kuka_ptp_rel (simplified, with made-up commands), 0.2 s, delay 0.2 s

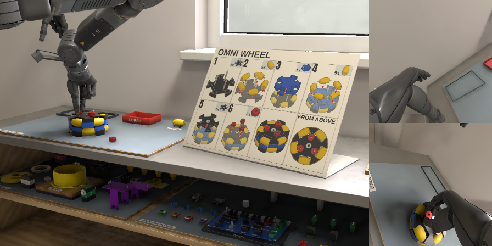R joints 105 32 -125 119 -141 46 -97, 438 -57 81, 1 -1 -100, 86 51 0, 14, tips 16 33 124, 23 61 125, 6 62 125, -10 42 56, -22 42 51. L joints 73 25 -39 93 38 -103 37, 589 162 285, 0 0 -100, -100 0 0, 96, tips 15 12 123, 21 -106 124, 4 -106 125, -13 -107 122, -28 -104 102. Torso joints 251. Base. Camera -662 -1024 361, 86 47 -22, 48 -88 -1

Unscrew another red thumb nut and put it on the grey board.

R: PTP_REL {A1 -0.29, A2 0.04, A3 0.34, A4 -0.01, A5 0.02, A6 0.52, A7 0.80}
R: GRIP(16.0)
R: SET_thumb({thumb_x 0.0, thumb_y -5.1, thumb_z 1.0})
R: SET_index({index_x 0.0, index_y 2.1, index_z 0.1})
R: SET_middle({middle_x 0.0, middle_y 2.0, middle_z 0.0})
R: SET_ring({ring_x 0.0, ring_y -1.8, ring_z 0.0})
